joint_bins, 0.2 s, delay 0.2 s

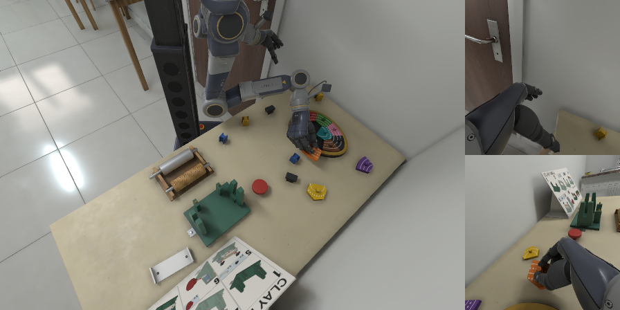R joints -15 -2 10 104 -58 -95 140, 399 -378 886, 59 -45 -67, -61 -79 1, 4, tips 16 32 125, 16 57 126, 6 43 70, -9 40 63, -21 40 56. L joints 2 -16 -71 120 -76 -104 131, 309 61 947, 70 -19 -69, -26 -96 0, 96, tips 15 12 123, 21 -106 124, 4 -106 125, -13 -107 122, -28 -104 102. Torso joints 610. Base. Camera 82 -778 1522, 5 50 -87, 100 0 5

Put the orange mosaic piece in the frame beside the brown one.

122 131 121 117 128 133 135 0 128 128 128 128 128 128 128 128 128 128 128 128 128 128 128 128 128 128 128 128 128 128 255 128 128 128 128 128 128 128 128 128 128 128 128 128 128 128 128 128 128 128
